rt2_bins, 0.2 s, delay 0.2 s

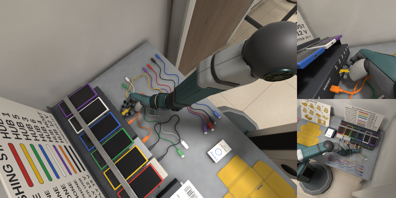R 538 493 40, 7 83 -55, 100 -9 -1, 3, tips 15 35 124, 16 60 125, 7 45 63. Base. Camera 325 498 719, 26 -17 -95, -65 -75 -5

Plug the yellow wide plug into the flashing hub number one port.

0 127 130 128 128 128 128 255 128 128 128 128 128 128 128 128 128 128 128 128
